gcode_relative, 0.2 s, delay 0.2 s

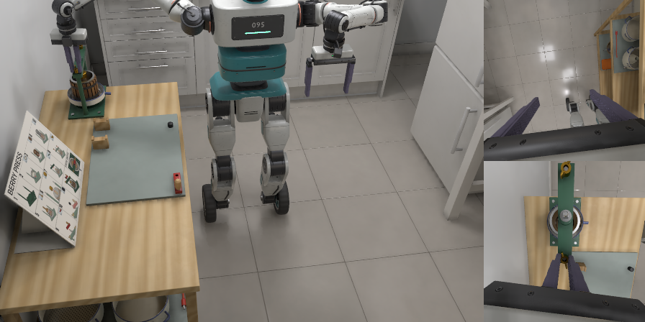R 55 -716 235, 1 0 -100, 14 99 0, 19. L 492 181 335, 0 0 -100, 0 -100 0, 128. Base. Camera 1965 -377 1354, -74 13 -66, 16 99 1

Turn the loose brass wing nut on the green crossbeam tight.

T1 G91 G1 X0.6 Y0.3 Z-0.1 A0.0 B0.1 C-12.7 S54.5
